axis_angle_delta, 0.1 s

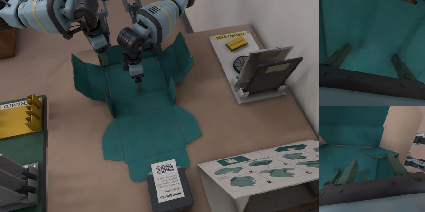R 481 -150 103, 0 0 -100, -97 -23 0, 70. L 567 -38 15, 0 0 -100, 100 -4 0, 105. Base. Camera 1147 -126 799, -47 15 -87, 31 95 0

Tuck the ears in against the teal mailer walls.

right position: 2.5 -0.6 -0.4; rotation: 0.01 -0.07 -1.00 7.2; gripper: 7.0
left position: 0.0 0.1 -1.1; rotation: 0.30 -0.04 -0.95 0.6; gripper: 10.5
base: 0.0 0.0 0.0
